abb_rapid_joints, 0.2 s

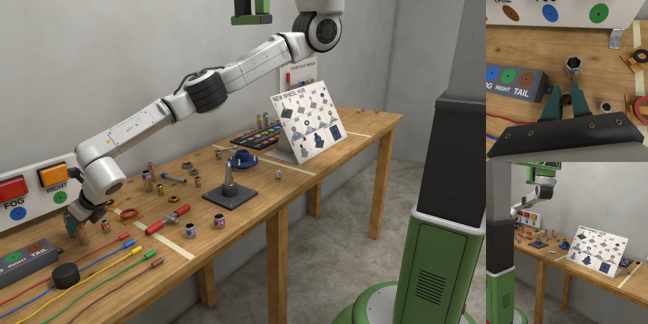R joints -57 69 -87 15 -143 53 78, 712 635 64, 65 19 -74, 29 -96 0, 22. Torso joints 581. Base. Camera -151 941 567, 59 -71 -40, -78 -62 -5
MoveAbsJ [-56.8,68.7,-86.9,14.7,-143.4,52.7,78.5], vmax, fine, tool0;
g_MoveTo 21.8;
Set_torso [580.5];
Set_base [0.0,0.0,0.0];

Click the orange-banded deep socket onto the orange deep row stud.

MoveAbsJ [-49.2,73.8,-98.3,31.0,-136.7,60.1,84.6], vmax, fine, tool0;
g_MoveTo 0.1;
Set_base [-0.1,0.1,0.0];
